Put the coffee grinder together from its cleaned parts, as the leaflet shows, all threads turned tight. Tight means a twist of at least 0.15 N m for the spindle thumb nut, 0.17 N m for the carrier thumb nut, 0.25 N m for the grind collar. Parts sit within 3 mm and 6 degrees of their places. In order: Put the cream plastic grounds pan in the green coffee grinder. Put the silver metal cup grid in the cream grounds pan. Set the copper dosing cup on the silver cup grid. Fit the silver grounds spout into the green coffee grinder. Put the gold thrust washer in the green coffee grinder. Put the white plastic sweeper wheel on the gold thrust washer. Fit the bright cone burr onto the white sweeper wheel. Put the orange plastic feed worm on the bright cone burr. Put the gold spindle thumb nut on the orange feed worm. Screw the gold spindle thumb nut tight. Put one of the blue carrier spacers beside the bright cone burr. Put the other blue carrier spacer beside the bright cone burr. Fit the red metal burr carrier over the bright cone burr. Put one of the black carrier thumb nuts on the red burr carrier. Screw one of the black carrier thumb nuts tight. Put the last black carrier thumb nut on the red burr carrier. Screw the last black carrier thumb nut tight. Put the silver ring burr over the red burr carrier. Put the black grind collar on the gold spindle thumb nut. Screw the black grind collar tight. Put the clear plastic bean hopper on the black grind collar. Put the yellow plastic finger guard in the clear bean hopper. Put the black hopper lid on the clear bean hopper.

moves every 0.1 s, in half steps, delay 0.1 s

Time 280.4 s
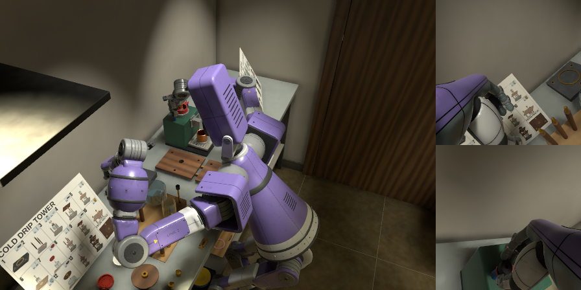C540 R450778648501600500435501576024t515528624i524567626m507566625r490541556e539733631 L421736485500600500585500448043t515482624i524425626m506424625r490460566e440743421

R500500498500392502500i500501499r500499505
R500498500500400502500i500500499
R498498500498404502500r500499506e510502499 Le500498500
R498498502498406502500t499500500r500500505
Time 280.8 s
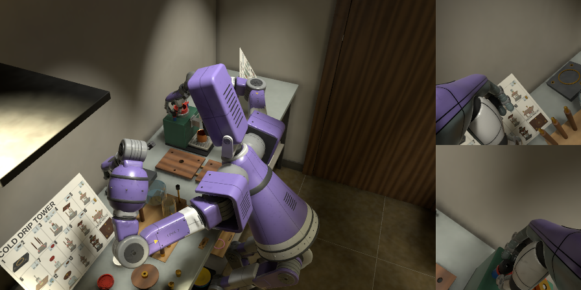C540 R450778648502600500401502512025t516527624i524567625m507566625r490540562e546735631 L421736485500600500585500448043t515482624i524425626m506424625r490460566e440743421

R498496502500404502500r500500504
R498498500498404502500i499499500r500500503
R498500500498398502500
R500500500500396502500e397496489
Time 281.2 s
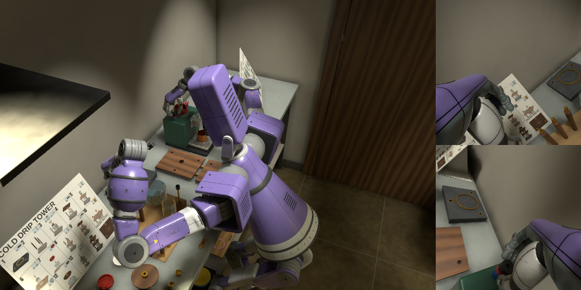C540 R450778648500600500419500442024t515527624i523567625m507566625r490540566e534736631 L421736485500600500585500448043t515482624i524425626m506424625r490460566e440743421

R500500498500428502500
R498498498500470500500
hold
hold
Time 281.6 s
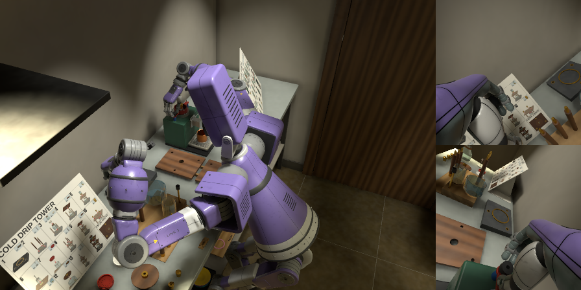C540 R450778648500600500434499425024t515527624i523566625m507566625r490540566e524735629 L421736485500600500585500448043t515482624i524425626m506424625r490460566e440743421

hold
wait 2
R500500502
hold
hold
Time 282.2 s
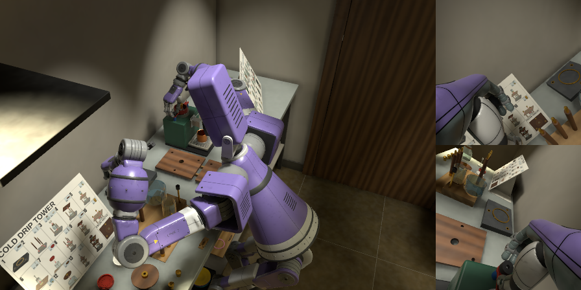C540 R450778648500600500434500425024t515527624i523566625m507566625r490540566e524735629 L421736485500600500585500448043t515482624i524425626m506424625r490460566e440743421

Rm500499500
R502500502t500504500i500497500m500496500
hold
R500500500500510500500i500497500m500495500
R500502500500548500500t500503500i500496500m500501500
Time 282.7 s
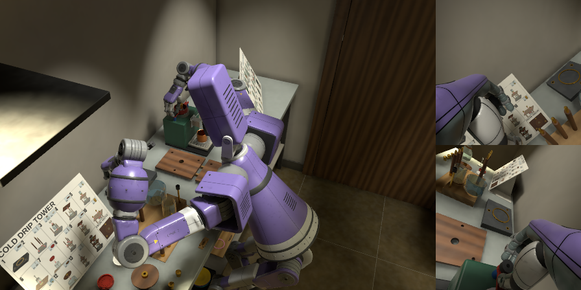C540 R450778648500600500432500427018t515531624i523564625m507563625r490540566e525735630 L421736485500600500585500448043t515482624i524425626m506424625r490460566e440743421

R502500502500586500500t500503500
R504500500500600500500t501505499i500499500m499497499
R502500498500598502500t502516494i498492497m499489496r500500498e579494504
R500500500500594502500t503527488i498486494m499483493r500500497 Le498502502
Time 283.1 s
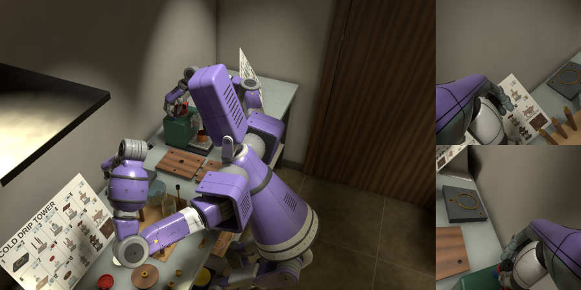C540 R450778648501600500400501494014t515534623i524563625m506563625r490540565e543735632 L421736484500600501585501448043t515482624i524425626m506424625r490460566e440743421

R500500500500594502500t504529487i498485494m499483492e534496497
R500498500500592502500i498485495m499484493r500500497
R498498500500596502500r500500497
R498498500500598500500t503528487e466484499
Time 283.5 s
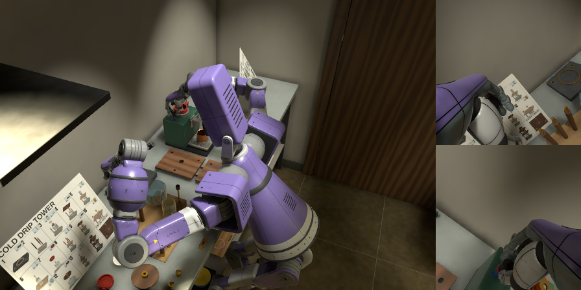C540 R450778647500600500415500553012t516535623i524562625m505561625r490540562e546734631 L421736484500600500585500448043t515482624i524425626m506424625r490460566e440743421

R498500500500600500500t502527488i497486495m500486494r500500497
R498500500502608500500t502525489i497487495m500487494
R498498502502612500500t502523491i497489496m500488495r500501497e413480489
R498498502500606500500t501518493i498491497m500491496
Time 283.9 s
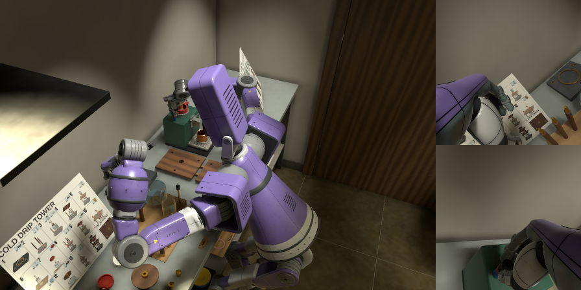C540 R450778647500600500478500598012t515534623i524562625m505561625r490540559e531730630 L421736484500600500585500448043t515482624i524425626m506424625r490460566e440743421

R500500504500568500500t500507498i500497499m500497499r500500501
Rt500501500i501500500m500501500
R502498504t501500500i501502500m500502500
R502500504500494500500t501500499i500503500m500502500
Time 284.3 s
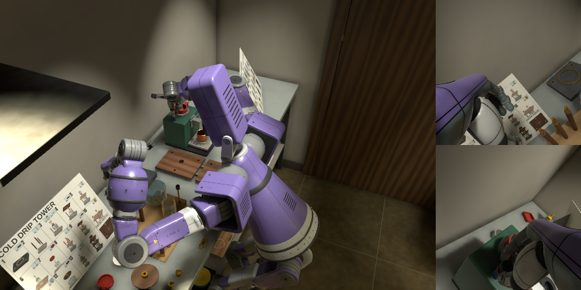C540 R450778648500600500508500600017t516530624i524563625m505562625r490540559e524730629 L421736485500600500585500448043t515482624i524425626m506424625r490460566e440743421

R500502502500458500500t500500499i500503500m500503500e535498507
R500502502498414498500t500500499i500503500m500503500
R502500500498394498500i500501500
R502500500498388500500t499501499
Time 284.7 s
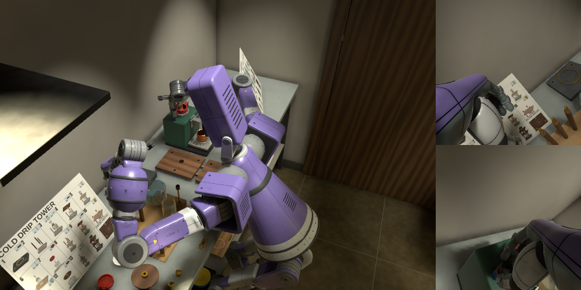C540 R450778648501600500458500591022t516529624i524566625m505565625r490540560e536731631 L421736485500600500585500448043t515482624i524425626m506424625r490460566e440743421

R500502500498392502500e571518504
R498500500498396502500
R500498500498402502500t500499500r500500501
R500500500498404502500
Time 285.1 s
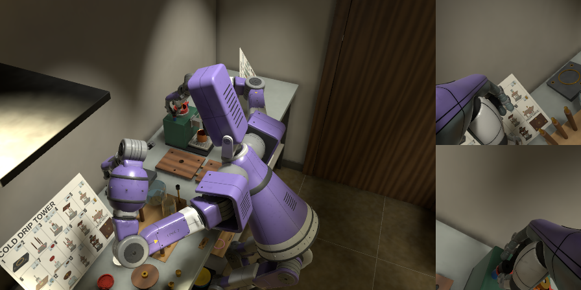C540 R450778648502600500407502536021t515529623i524565625m505566625r490540560e546735631 L421736485500600500585500448043t515482624i524425626m506424625r490460566e440743421

R498498502498406504500t500499501r500500502
R498498500498408504500t500498501i500501500m501501500r500500504e468498501 Le500498500
R498498500498408502500r500500504
R498498502500402502500r500500504
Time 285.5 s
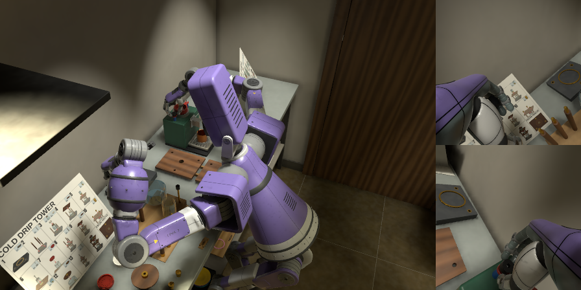C540 R450778648501600500409501459024t515527624i524566625m506566625r490540564e539735631 L421736485500600500585500448043t515482624i524425626m506424625r490460566e440743421

R500502500500396500500t500500501m500499500
R500500500500428500500t500504500i499497500m500495500
R500500500500470500500
Rt500505500m500495500
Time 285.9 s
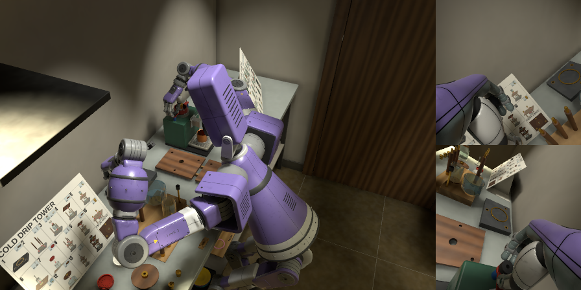C540 R450778648500600500434500425019t515530624i524564625m506563625r490540566e524736629 L421736485500600500585500448043t515482624i524425626m506424625r490460566e440743421

R502500502500504500500t500504500i500497500m501500500
R502500502500538500500t500501500i500497500
R502500502500582498500t500502499i500501500m500497499e594494516
R502500500500600500500t501515495i499495498m499491496r500500499
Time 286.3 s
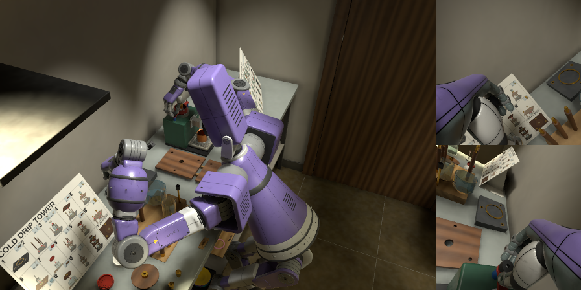C540 R450778648501600500410501457017t515532624i524564625m507564626r490540566e534735631 L421736485500600500585500448043t515482624i524425626m506424625r490460566e440743421

R502502500500598502500t503526490i498488496m499485494r500500497
R500500500500594502500t504531486i498484494m499482491
R500500498500592502500r500500497
R500500498500588502500t504529487r500500497
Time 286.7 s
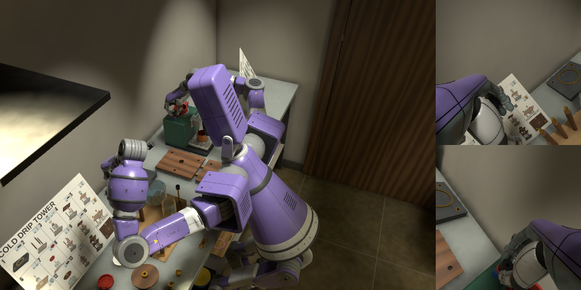C540 R450778648501600500403501525012t515535623i525563625m507562625r490540562e547735631 L421736485500600500585500448043t515482624i524425626m506424625r490460566e440743421

R500500498500590502500m499484493e496484496
R498500498500594500500t504527488m499485493r500500497
R498500498500600500500t503526489i497487496m499486494r500501497
R498500498500606500500t503524490i497488496m498487494
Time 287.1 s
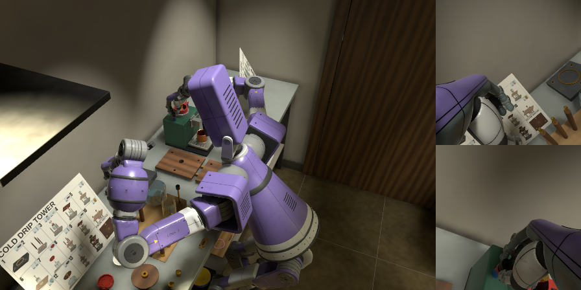C540 R450778648500600500436500577012t515534624i525562625m507561625r490541559e542732631 L421736484500600500585500448043t515482624i524425626m506424625r490460566e440743421

R496500500500610500500t503522491i497489496m498488495r500501498
R496500502500610500500t503519493i497490497m499489496r500501498e402480484
R498500502502584498500t501510497i499496499m501495498r500500499
R500500504502540498500t500501500i501501500m501501500r500500501
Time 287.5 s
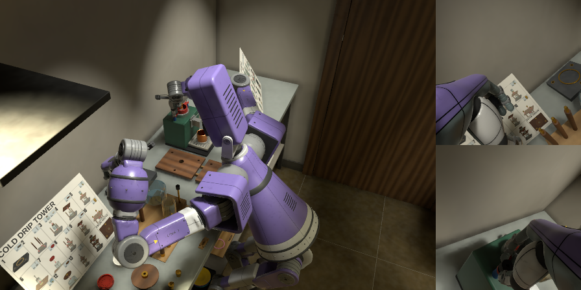C540 R450778647499600500505500600013t515533624i524562625m506561625r490542557e525728629 L421736484500600500585500448043t515482624i524425626m506424625r490460566e440743421

R500500504t500501500i501502500m501502500
Rt500501499i501503500m500503500
R500502502498470498500t500501499i500503500m500503500
R500502502498424498500t501500499i500504500m500504500
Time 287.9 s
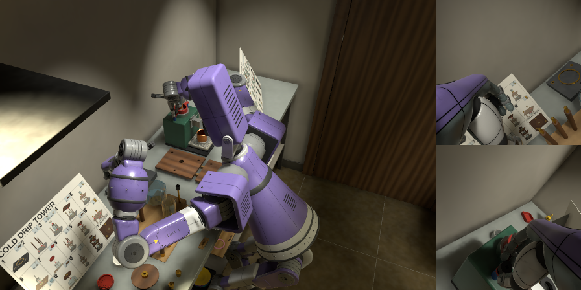C540 R450778648500600500501500600019t515530624i525565625m506564625r490542558e525729629 L421736484500600500585500448043t515482624i524425626m506424625r490460566e440743421

R502500502500396500500i500501500e590512515
R502500500500390500500t500500499i500499500
R502502498498390500500
R500500500498396500500i500499500
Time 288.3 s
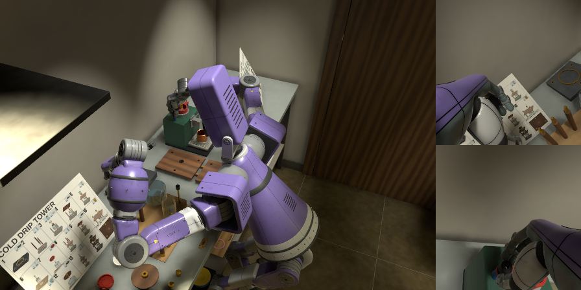C540 R450778648501600500430500571022t516529623i525565625m507566625r490542558e543732631 L421736485500600500585500448043t515482624i524425626m506424625r490460566e440743421

R500500502500400500500
R500500500500406502500t500499501r500499503
R500500500498410502500t500498501i499501501r500499505e494498499
R500498502498410502500r500499506
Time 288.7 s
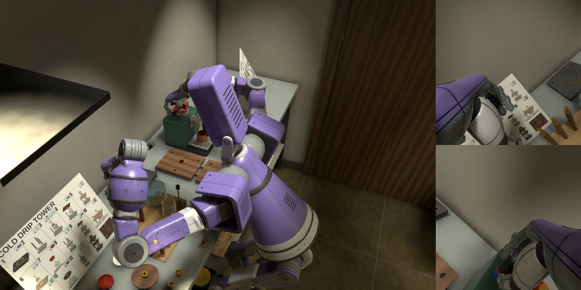C540 R450779648501600501400501508023t515528624i525565625m507566625r490541561e546734631 L421736485500600500585500448043t515482624i524425626m506424625r490460566e440743421

R498498502498410502500i499501500
R498500500498404500500i500501500r500500503e428514498 Le500500500
R498500500500396500500
R498502498500412500500
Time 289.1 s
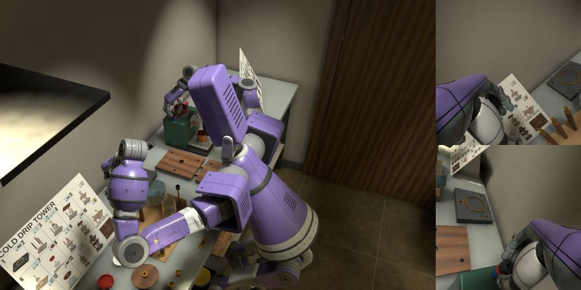C540 R450778648500600501420500440024t515527624i524566625m507566625r490540565e531736631 L421736485500600500585500448043t515482624i524425626m506424625r490460566e440743421

R498498496498452500500r500500501
hold
hold
hold
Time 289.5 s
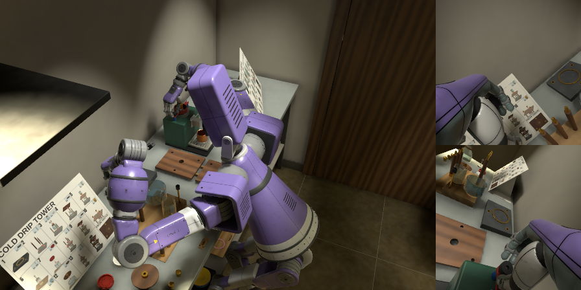C540 R450778648500600499434499425024t515527624i524567625m507566625r490540566e524736629 L421736485500600500585500448043t515482624i524425626m506424625r490460566e440743421

R500500502t500504500i500495500m500495500
R502500504
R502500504502502500500t500504500i500495500m500495500
R502502502502510500500t500504500i500499500m500499500
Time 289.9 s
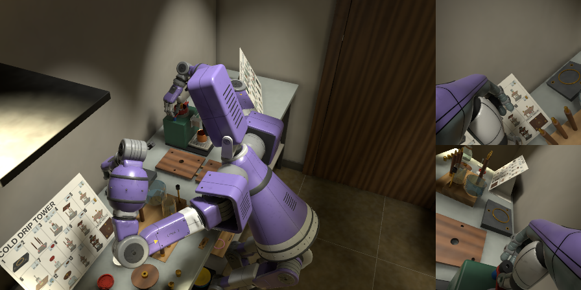C540 R450778648500600500433500426017t516531624i524563626m507563626r490540566e524736629 L421736484500600500585500448043t515482624i524425626m506424625r490460566e440743421

R502502502500548500500t500510497i499494498m499494497r500500499
R502502502500586500500t502522492i498488496m499488495r500500497e596496516
R504500500500600500500t503528488i497483494m499485493
R502500498500602502500t503525489r500500497
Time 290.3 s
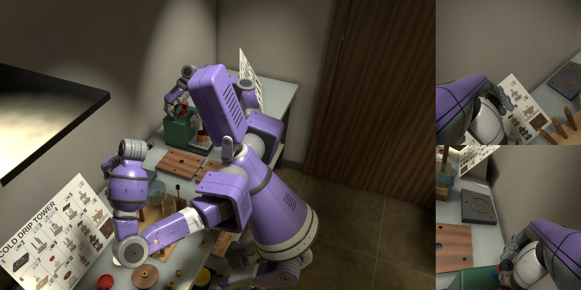C540 R450778648501600501405501468013t515535623i525562625m506562625r490540564e540736632 L421736485500600500585500448043t515482624i524425626m506424625r490460566e440743421

R500500498500598502500i496483494m499485494r500500497
R500498500500596502500t504524490
R500498500500594502500t504523491i497485495m500487495r500500497
R500500500500598502500t504521492i498486495m501489495r500500497e490490499
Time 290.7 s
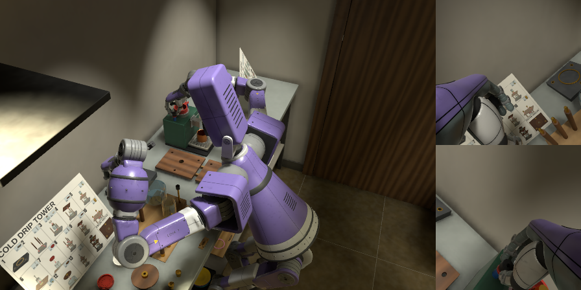C540 R450778648501600500408500539012t515534624i524562626m505561625r490540561e547735631 L421736484500600500585500448043t515482624i524425626m506424625r490460566e440743420

R500500500500598500500t503518493i498488496m501491496
R500500500500606500500t502516494i498489496m500492496r500501497
R498500500500610500500t501514496i498491497m499493497e419478493
R498500500500614500500t501513496
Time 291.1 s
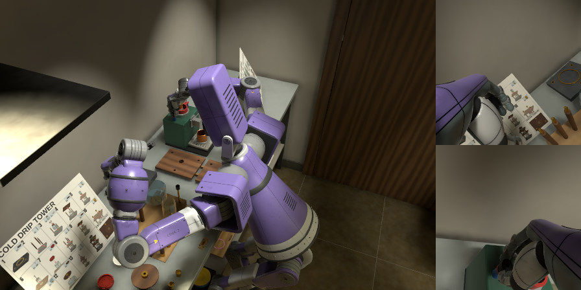C540 R450779648500600499462501593013t515533624i525561625m506561625r490541557e535732631 L421736485500600500585500448043t515482624i524425626m506424625r490460566e440743421

R498498500502600500500t501510497i498494498m500496498
R500500502502562500500t501504499i500499500m501499500
Rt501500500i500501500m501501500r500500501
R502500504t501500500i500502500m500501500
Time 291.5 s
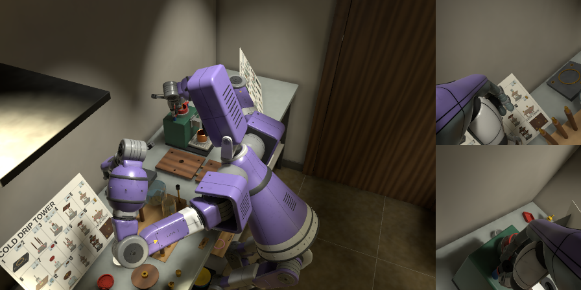C540 R450778648500600501509500600016t515530624i525562625m507561625r490541557e523730629 L421736485500600500585500448043t515482624i524425626m506424625r490460566e440743421

R500500504500488500500t501500500i500503500m500502500
R498500502500448498500t501499499i500503500m500503500e547502510
R500502500498408498500t501499499i500504500m500504500
R502502500498390500500
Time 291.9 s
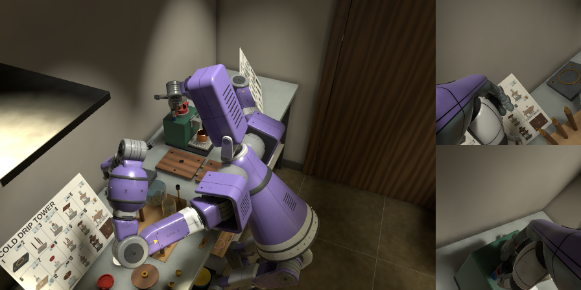C540 R450778648501600500474500597021t516528624i524565625m507564625r490542558e532731630 L421736485500600501585500448043t515482624i524425626m506424625r490460566e440743420

R502500500500388502500e589518507
R500498500500392502500m500501500r500499502
R500498498498396502500t499500500r500499505
R500498500498402502500t499499501r500499506
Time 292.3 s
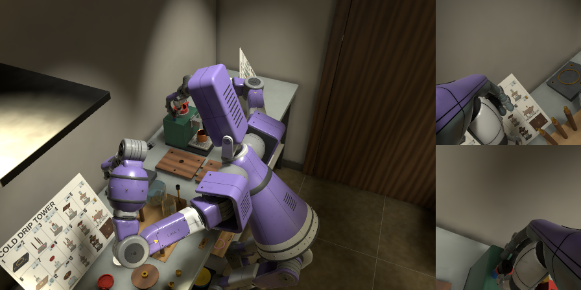C540 R450779648501600500408501539023t516528624i524567625m506566625r490540561e546735631 L421736485500600500585500448043t515482624i524425626m506424625r490460566e440743420

R500500502500406502500r500500506
R498498502500406502500e478500502
R498498500498402502500r500500502 Le496506504
R498500500498400502500
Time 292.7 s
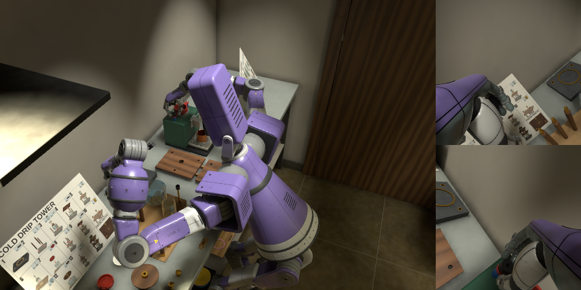C540 R450778648501600500402501478024t515527624i524567625m506566625r490540565e542736632 L421736484500600501585501448043t515482624i524425626m506424625r490460566e440743421

R498500500500398500500e409500492
R498498498500406500500t500504500i499496500m500496500
R500500500500444500500t500506500i499495500m500495500
R502500502i500495500m500495500
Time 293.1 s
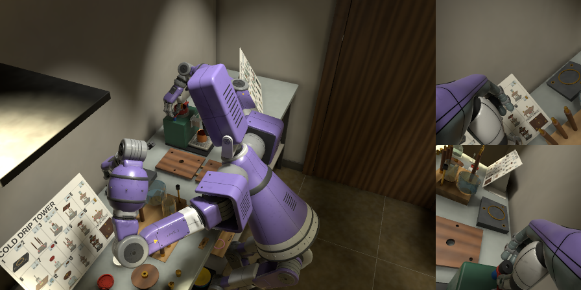C540 R450778648499600500433499425019t515530625i524564625m506563625r490540566e524736629 L421736485500600500585500448043t515482624i524425626m506424625r490460566e440743421

R504500502i500499500m500499500
R502500502500516500500t501514495i499493498m499493497r500500499
R502502502500556498500t503525490i498487495m499487494r500500497
R502502500502592498500t503525489i498487495e601494514
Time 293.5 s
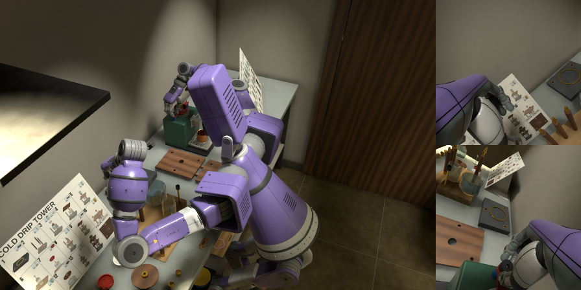C540 R450778648501600500422500438013t515534624i524563625m506562625r490540565e530736631 L421736485500600500585500448043t515482624i524425626m506424625r490460566e440743421

R504500500500602502500t503524490i498486495m500487494r500500497
R502498498500598502500t503524490i497485495m500487494r500500497
R500500498500592502500m500486494
R500500498500594502500t503523491m499487494r500500497
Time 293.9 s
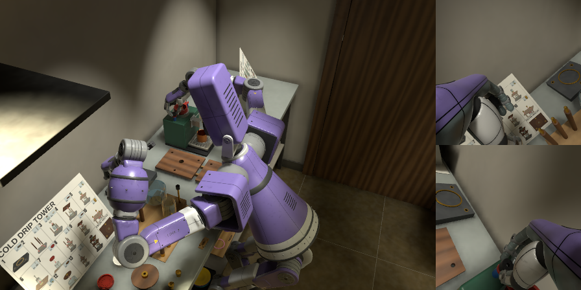C540 R450779648501600500400501507012t515534624i525562625m506561625r490540561e546735631 L421736485500600500585500448043t515482624i524425626m506424625r490460566e440743421

R500500498500592502500t503521492i497487496m499488495r500501497
R500500498500594500500t503519493m500489496e486486499 Le500500498
R498500500500596500500t503518494i497488496m501490496r500501498
R498500500500604500500t503517494i498489496m500491496r500501498
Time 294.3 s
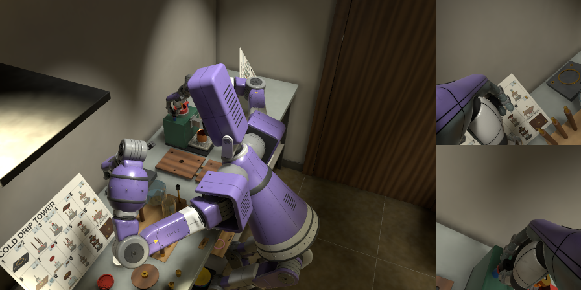C540 R450779648500600500429500570013t515534624i524562625m506561625r490541558e544733631 L421736484500600500585500448043t515482624i524425626m506424625r490460566e440743421

R498500500500608500500t502516495i498490497m500492497
R498500500500612500500t502515495i498491497m500493497r500501499e407478488
R498500500500600500500t501511497i499494498m500496498 Le498504502
R498500502500560498500t500504499i500499499m500499499
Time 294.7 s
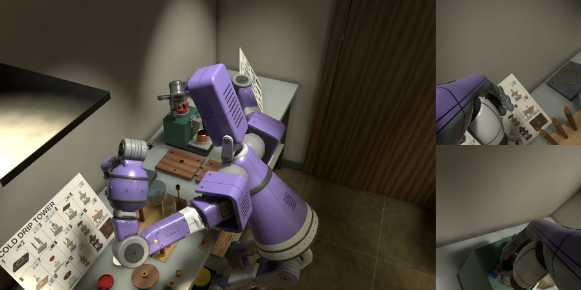C540 R450779648499600500505500600014t515532624i524561625m506561625r490543556e526730629 L421736484500600500585500448043t515482624i524425626m506424625r490460566e440743421

R500500504t500501500i500501500m500501500r500499501
Rt501500499i500502500m500501500
R500500502500488500500t501500499i500503500m500502500
R498502502500448500500t501500499i500503500m500503500e547502510
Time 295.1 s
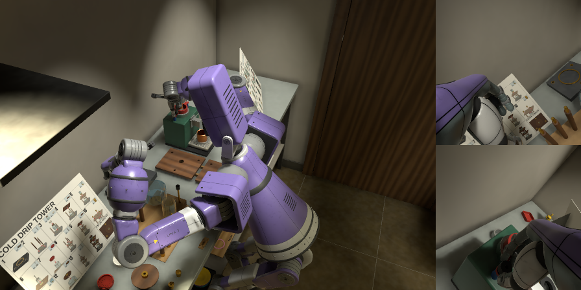C540 R450778648500600500506500600018t515529624i524563625m506562625r490542557e524730629 L421736484500600500585500448043t515482624i524425626m506424625r490460566e440743421

R500500502500408500500t501498500i500503500m500504500
R502500500500390500500
R502500500500390500500
R500500500498394500500r500500501e564512501
